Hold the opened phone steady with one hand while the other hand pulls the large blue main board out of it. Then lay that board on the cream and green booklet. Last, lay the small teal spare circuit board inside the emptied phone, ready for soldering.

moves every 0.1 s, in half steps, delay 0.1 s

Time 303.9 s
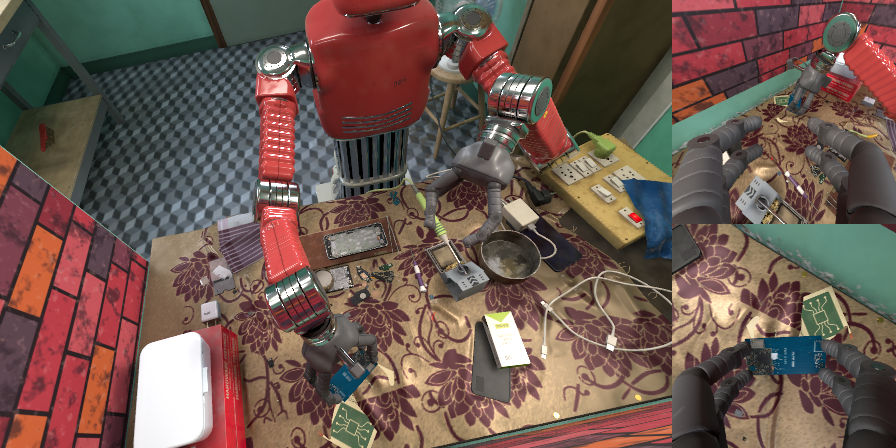C556 R488669279523594476427500432077t518456647i518550646m482549647r482454647e451648364 L534625325450550429418500558050t518533647i518467647m482467647r482533647e608657397

R507526457 L500454482
R506526466 L500458484
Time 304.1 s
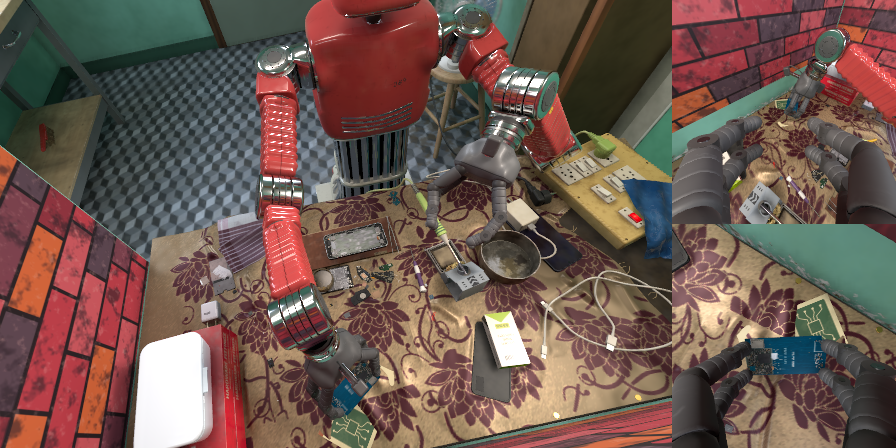C556 R488672273523594476427500432077t518456647i518550646m482549647r482454647e454642363 L534621322450550429418500558050t518533647i518467647m482467647r482533647e606653395

R502524480 L500468486
R501520490 L499474490
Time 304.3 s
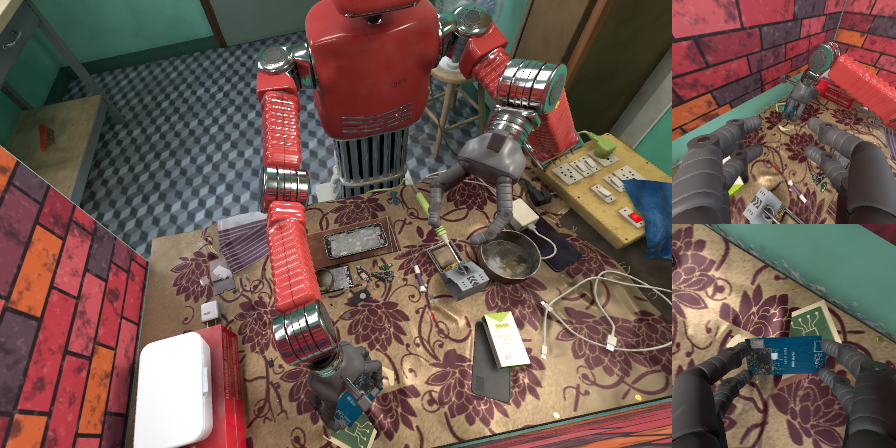C556 R489675270522595477427500432077t518456647i518550646m482549647r482454647e458636362 L534616320450550429418500558050t518533647i518467647m482467647r482533647e605650393

R498516496 L500484496
R500508500t500522496i500465495m500465494r500534494 L500492500
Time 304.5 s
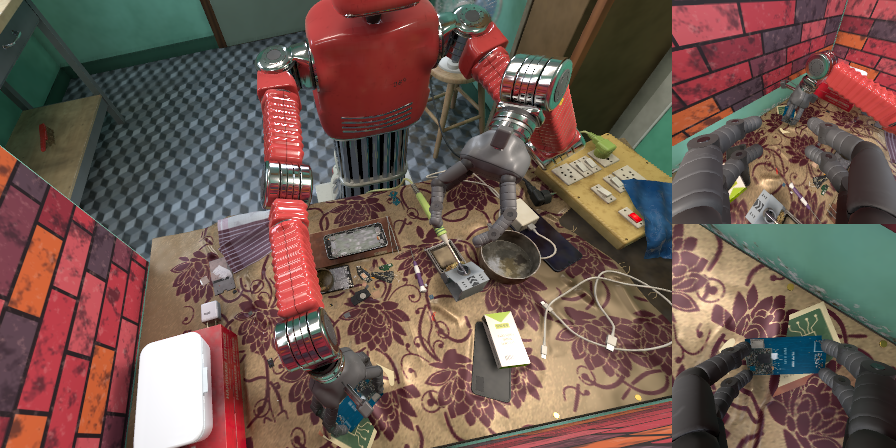C556 R489678268522595476427500432077t518456647i518550646m482549647r482454647e460633362 L534614319450550429418500558050t518533647i518467647m482467647r482533647e604648392

Rt500515498i500473497m500473497r500525497
R500500502t500502500i500490500m500490500r500507500
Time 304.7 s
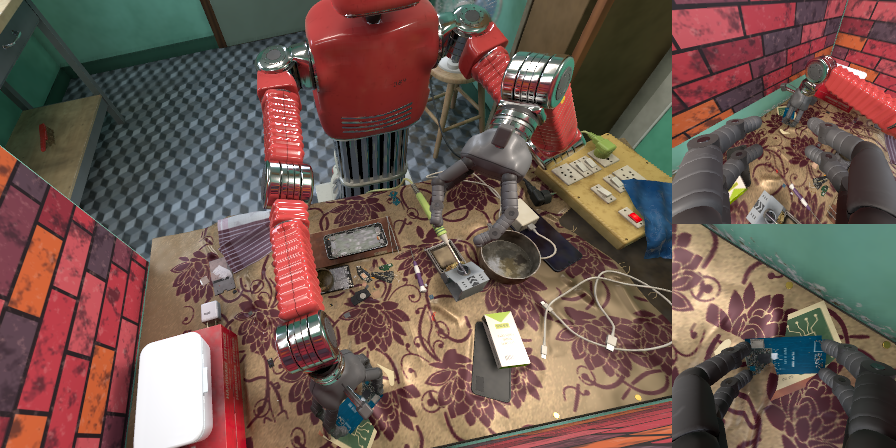C556 R489679268522594476427500432077t518456647i518550646m482549647r482454647e460634362 L534613319450550429418500558050t518533647i518467647m482467647r482533647e604647392

Rt500492500i500502500m500502500r500495500
Rt500490500i500504500m500504500r500493500
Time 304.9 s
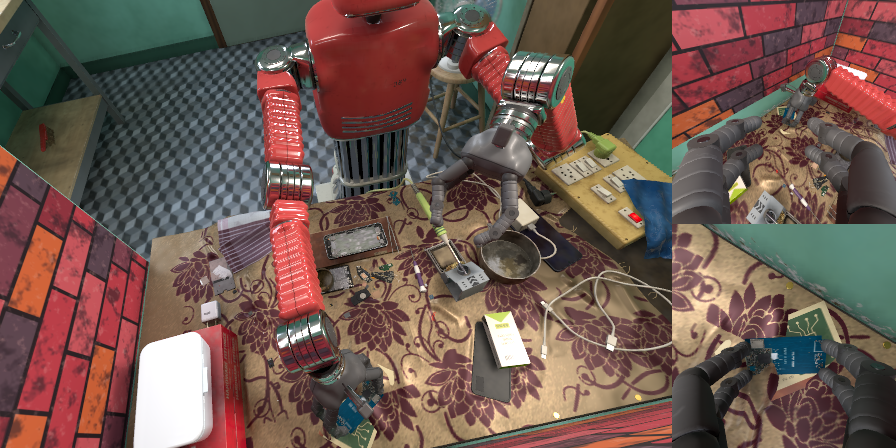C556 R489679268522594476427500432077t518456647i518549647m482549647r482453647e460634362 L534613319450550429418500558050t518533647i518467647m482467647r482533647e604647392

Ri500505500m500505500r500493500
Rt500496500i500503500m500505500r500493500
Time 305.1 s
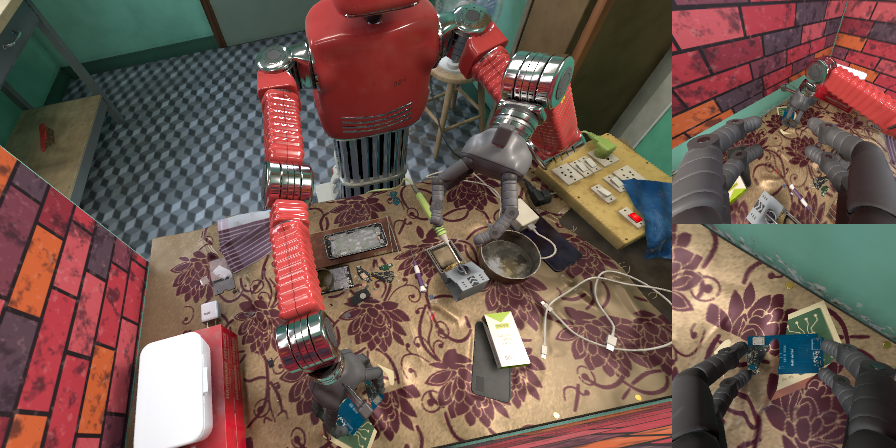C556 R489679268522594476427500432084t518450647i518550647m482550647r482451647e460634362 L534613319450550429418500558050t518533647i518467647m482467647r482533647e604647392

Rt500499500
R500496502t500501500
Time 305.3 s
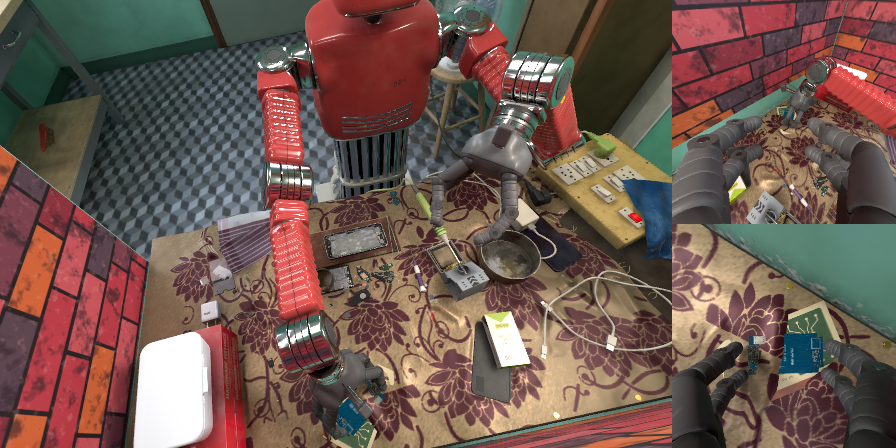C556 R489679268522594476427500432090t518446647i518553647m482553647r482447647e460634362 L534613319450550429418500558050t518533647i518467647m482467647r482533647e604647392

R500486502
R500474502r500500499
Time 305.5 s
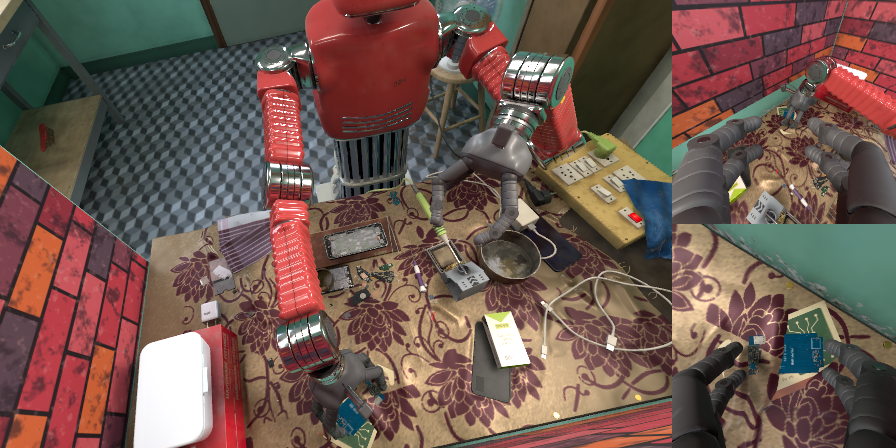C556 R489679268522594476427500432090t518447647i518553647m482554647r482445647e460634362 L534613319450550429418500558050t518533647i518467647m482467647r482533647e604647392

R499456512m500499500r500502500
R495450522
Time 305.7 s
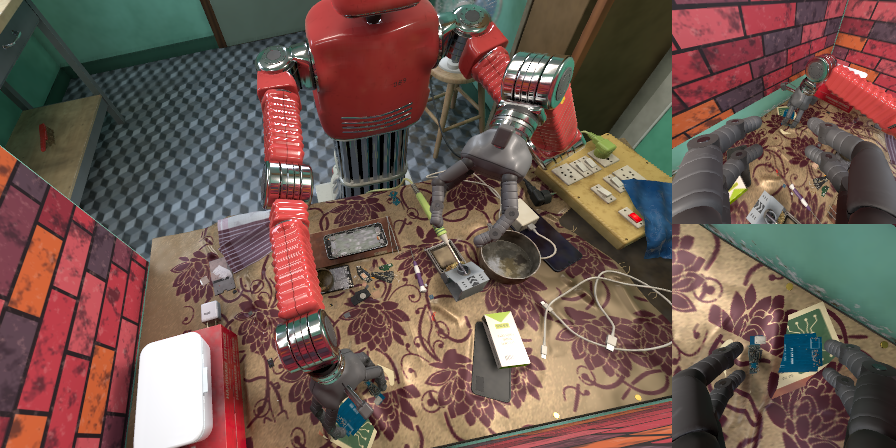C556 R489677268522595476427500432090t518447647i518553647m482554647r482445647e460633362 L534613318450550429418500558050t518533647i518467647m482467647r482533647e604647392

R494466519
R497486510
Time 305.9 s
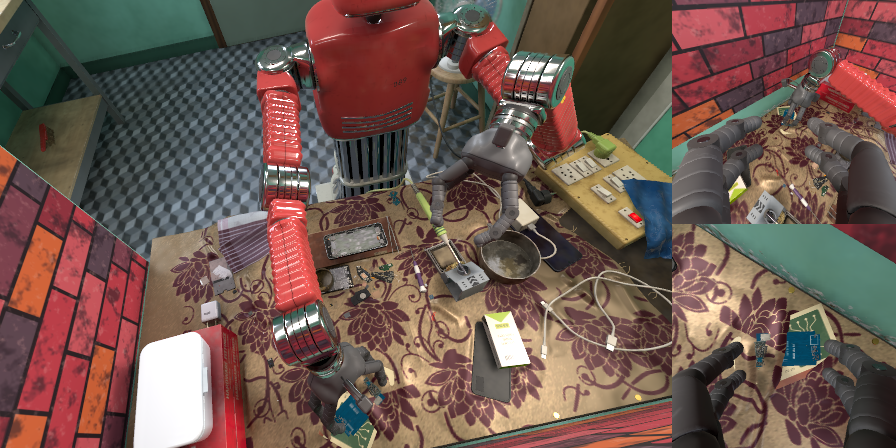C556 R489672270522594476427500432090t518447647i518553647m482554647r482446646e458636362 L534613319450550429418500558050t518533647i518467647m482467647r482533647e604647392

R502496504502500500500
hold
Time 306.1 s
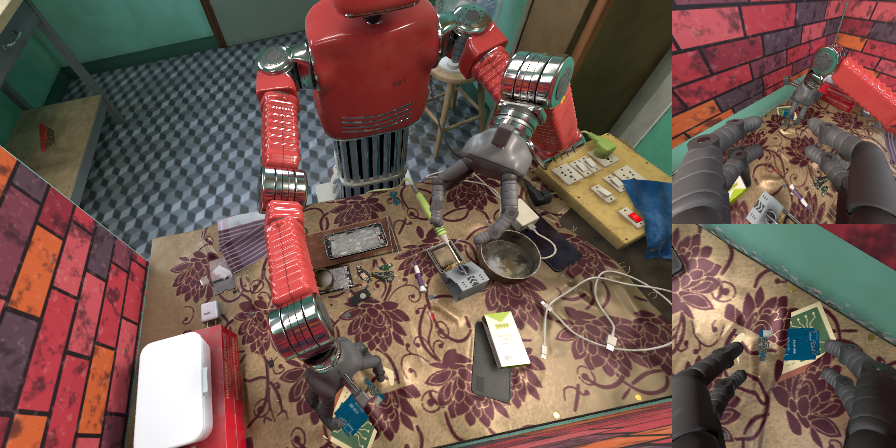C556 R488671271522594476427500432090t518447647i518553647m482554647r482447647e457637362 L534613319450550429418500558050t518533647i518467647m482467647r482533647e604647392

hold
R500496502
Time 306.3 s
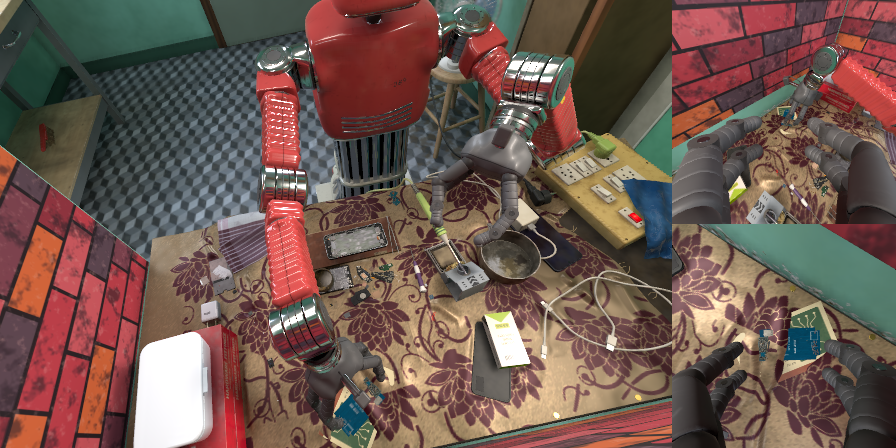C556 R488671271522595476427500432090t518447647i518553647m482554647r482447647e457636362 L534613318450550429418500558050t518533647i518467647m482467647r482533647e604647392

Re492496499
Re484492498
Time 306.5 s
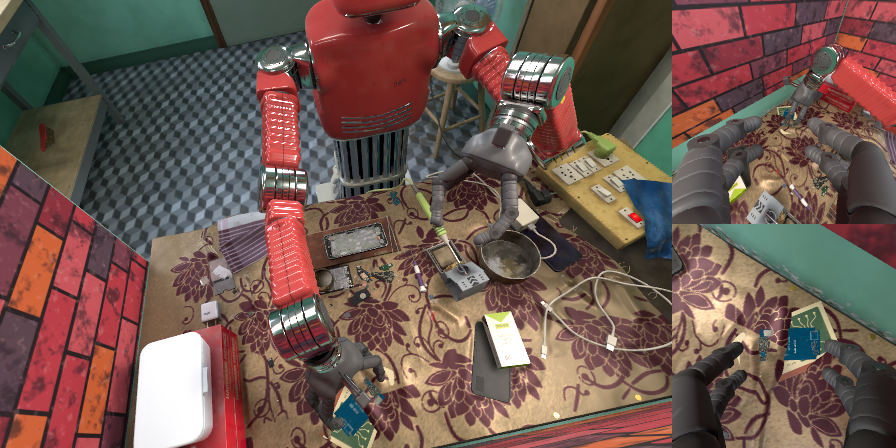C556 R488671271522595476427500432090t518447647i518553647m482554647r482447647e457636362 L534613318450550429418500558050t518533647i518467647m482467647r482533647e604647392

Re482488498
Re484488498
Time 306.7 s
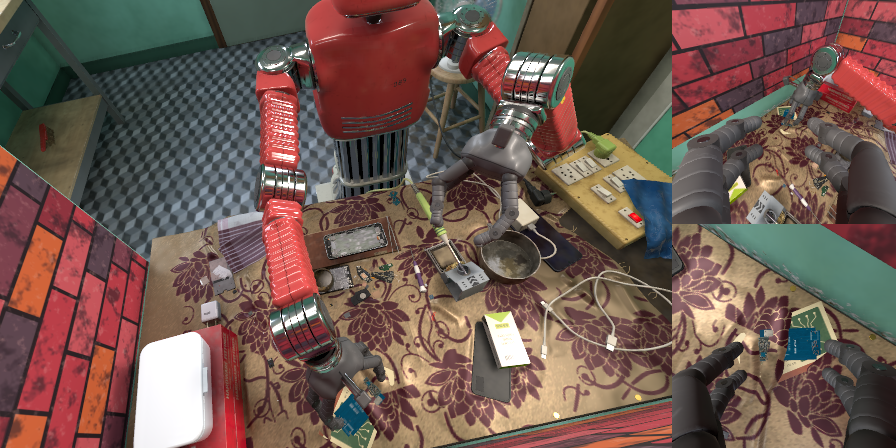C556 R488671271522595476427500432090t518447647i518553647m482554647r482447647e456636362 L534613318450550429418500558050t518533647i518467647m482467647r482533647e604647392

Re484488498
Re484488498
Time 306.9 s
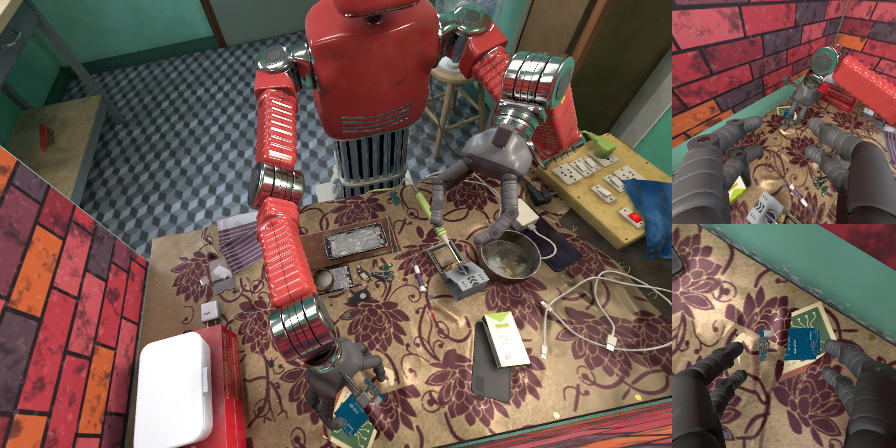C556 R488671271522595476427500432090t518447647i518553647m482554647r482447647e454634362 L534613319450550429418500558050t518533647i518467647m482467647r482533647e604647392

R500496500e486486500
Re488484499
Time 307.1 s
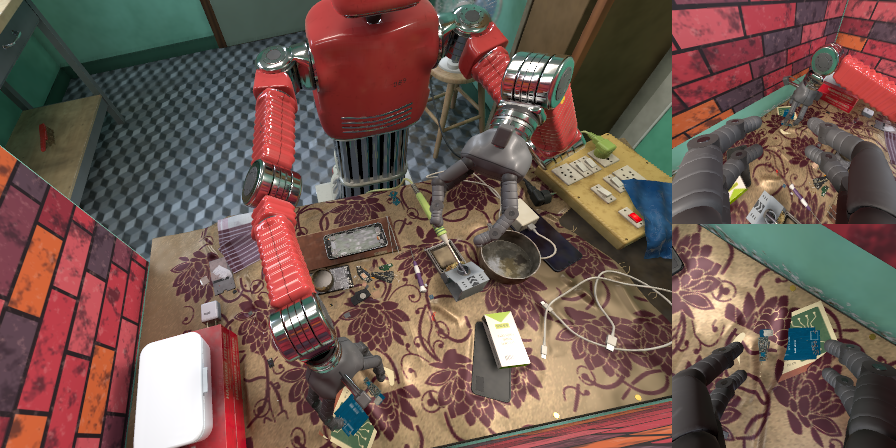C556 R488671271522595476427500432090t518447647i518553647m482554647r482447647e452633362 L534613318450550429418500558050t518533647i518467647m482467647r482533647e604647392

Re490482499
hold
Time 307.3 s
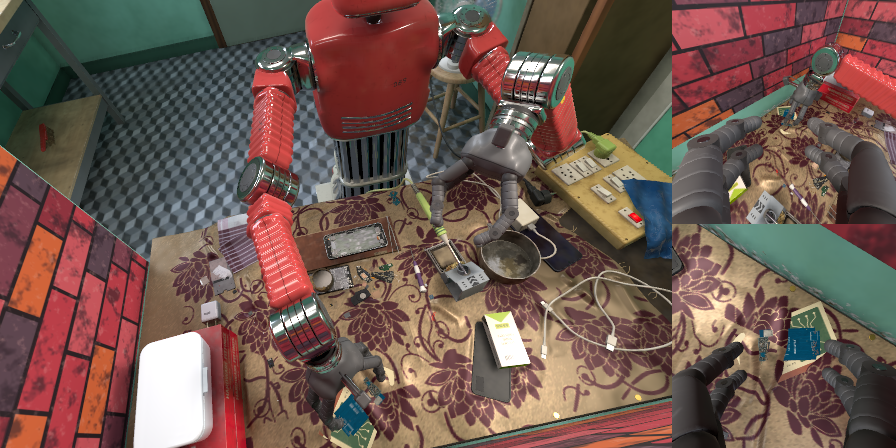C556 R489671271522595476427500432090t518447647i518553647m482554647r482447647e451631361 L534613319450550429418500558050t518533647i518467647m482467647r482533647e604647392

Re490484501
hold
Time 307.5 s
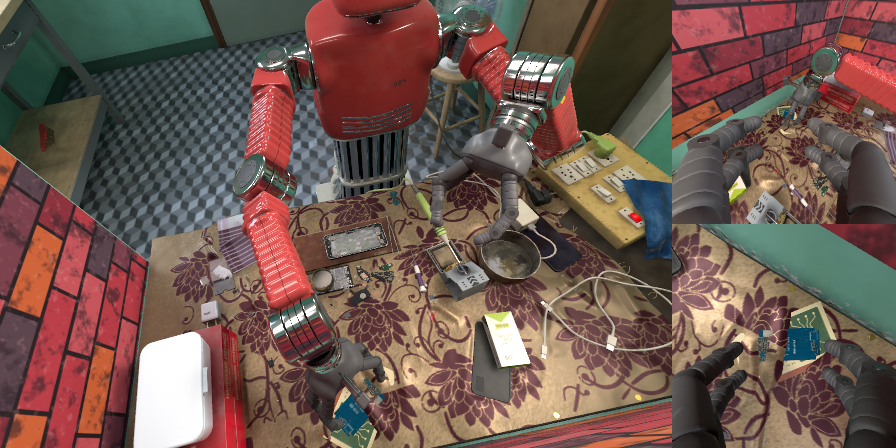C556 R488671271522595476427500432090t518447647i518553647m482554647r482447647e450630361 L534613319450550429418500558050t518533647i518467647m482467647r482533647e604647392

Re490480501
hold
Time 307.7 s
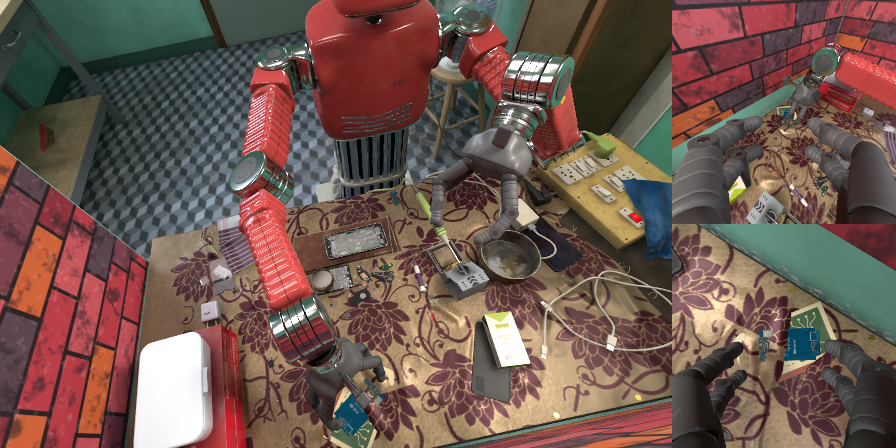C556 R488671271522595476427500432090t518447647i518553647m482554647r482447647e449628361 L534613318450550429418500558050t518533647i518467647m482467647r482533647e604647392

Re492478501
hold
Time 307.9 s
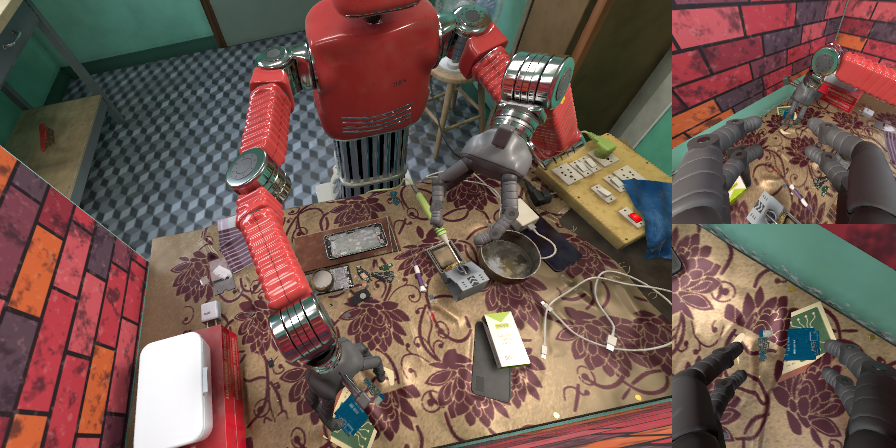C556 R488671271522595476427500432090t518447647i518553647m482554647r482447647e448626361 L534613318450550429418500558050t518533647i518467647m482467647r482533647e604647392

Re496480502
Re498478502
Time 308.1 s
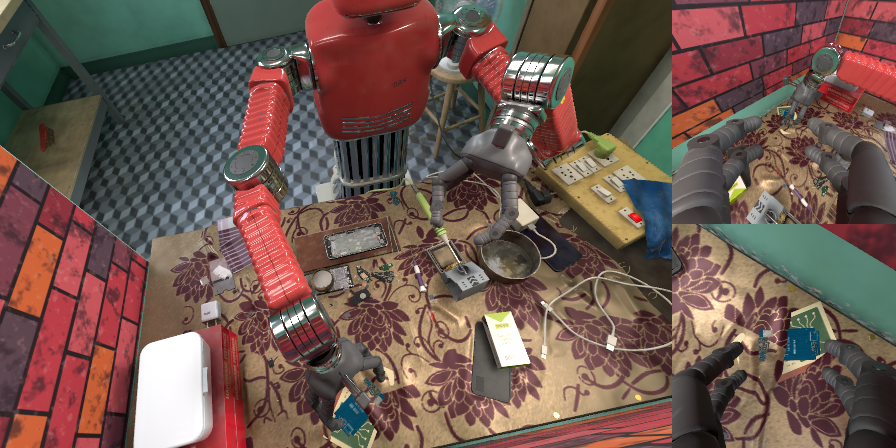C556 R488671271522595476427500432090t518447647i518553647m482554647r482447647e447624361 L534613318450550429418500558050t518533647i518467647m482467647r482533647e604647392

hold
hold
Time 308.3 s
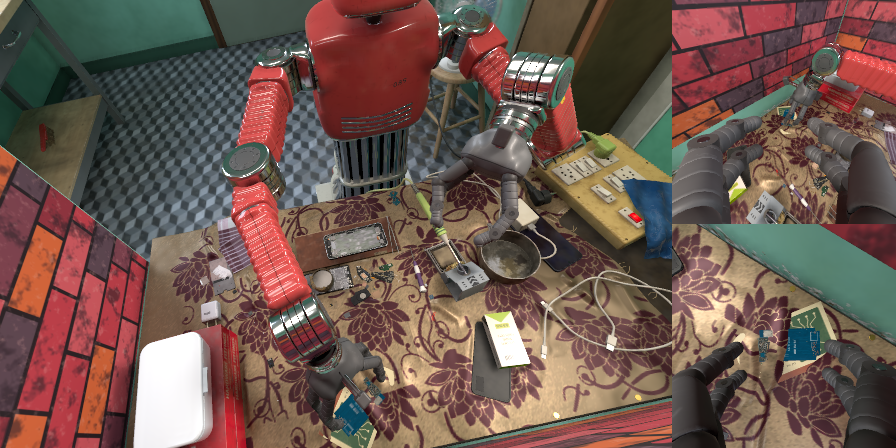C556 R489671271522595476427500432090t518447647i518553647m482554647r482447647e447622362 L534613318450550429418500558050t518533647i518467647m482467647r482533647e604647392

Re502494500
hold
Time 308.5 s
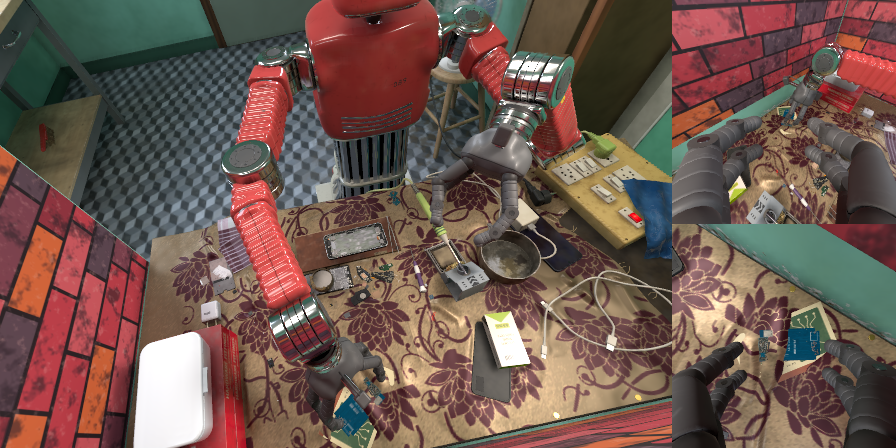C556 R489671271522595476427500432090t518447647i518553647m482554647r482447647e447621362 L534613319450550429418500558050t518533647i518467647m482467647r482533647e604647392

hold
hold
